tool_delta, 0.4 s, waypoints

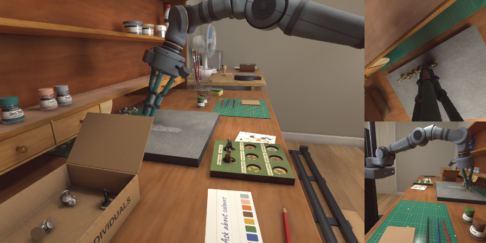R -114 189 656, -39 91 -11, 6 14 99, 14. Base. Camera 245, -1 32 95, 100 2 0

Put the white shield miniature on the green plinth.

R500500498500500500495 B500500500
